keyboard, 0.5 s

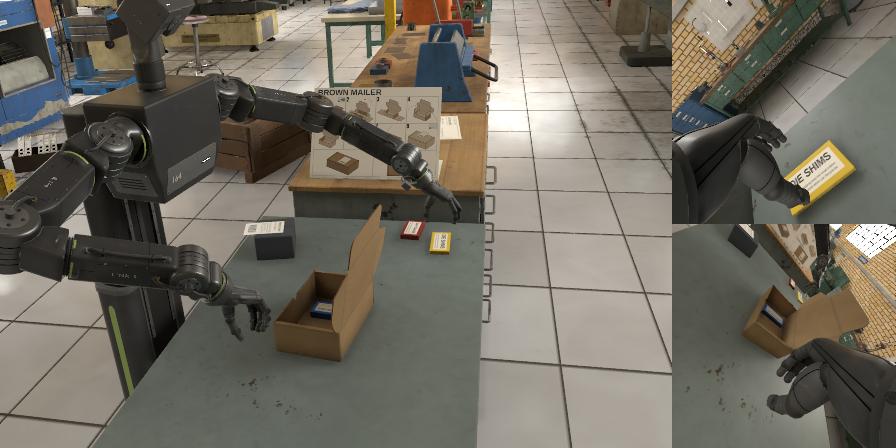R -218 727 1074, 13 99 -11, 61 0 79, 25, tips 12 20 105, 18 58 105, 3 58 105, -11 58 102, -23 60 92. L 247 815 1707, 0 100 1, -98 0 21, 64, tips 12 0 105, 17 -77 105, 3 -77 105, -10 -78 103, -23 -79 90. Base. Camera 900, -3 43 90, 100 6 0

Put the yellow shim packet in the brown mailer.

R> x1 L> f51 s1 z15 thumb 0 7 0 index 0 -7 0 middle 0 -8 0 ring 0 -7 0 little -1 -6 -3
